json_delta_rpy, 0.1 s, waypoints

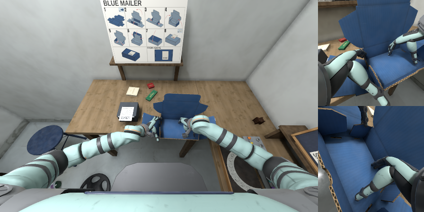R 380 -150 20, -10 -4 -99, 93 34 -11, 81, tips 13 -11 103, 18 89 104, 3 90 105. L 357 -8 53, -9 -62 -78, -100 9 4, 81, tips 13 31 89, 19 -110 90, 3 -111 90. Base. Head 0 52. Camera 79 0 662, 59 0 -80, 0 -100 0

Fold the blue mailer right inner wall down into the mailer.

{"right": {"position": {"x": -1.6, "y": -1.2, "z": -7.3}, "rotation": {"roll": -0.5, "pitch": 2.0, "yaw": 0.2}, "thumb": {"thumb_x": -0.1, "thumb_y": 0.1, "thumb_z": 0.2}, "index": {"index_x": -0.4, "index_y": 0.1, "index_z": 0.1}, "middle": {"middle_x": -0.8, "middle_y": -0.4, "middle_z": 1.4}}, "left": {"position": {"x": 0.4, "y": -2.6, "z": -6.1}, "rotation": {"roll": -0.3, "pitch": -2.9, "yaw": 1.5}, "thumb": {"thumb_x": 0.1, "thumb_y": -0.3, "thumb_z": 0.1}, "index": {"index_x": -3.2, "index_y": 1.9, "index_z": 0.9}, "middle": {"middle_x": 0.4, "middle_y": 1.2, "middle_z": 0.7}}, "head": {"pan": -0.2, "tilt": 0.0}}
